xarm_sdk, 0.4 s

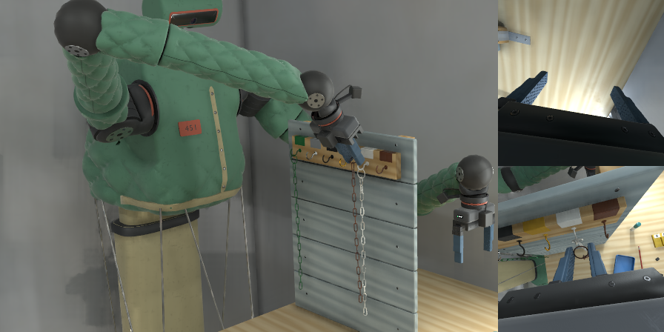R 724 17 1274, 0 57 -82, 100 0 0, 24. L 809 354 980, 0 0 -100, 0 100 0, 110. Camera 2022 -1320 1708, -76 60 -23, 63 77 -5
right.set_servo_cartesian([724.0, 16.8, 1274.4, -179.9, -35.0, 90.0])
right.set_gripper_position(185)
left.set_servo_cartesian([809.1, 353.9, 980.2, 179.9, -0.1, 180.0])
left.set_gripper_position(850)

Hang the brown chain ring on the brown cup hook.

right.set_servo_cartesian([770.7, 30.5, 1267.4, -180.2, -35.0, 90.1])
right.set_gripper_position(147)
left.set_servo_cartesian([809.4, 353.7, 980.1, 179.9, -0.1, 180.0])
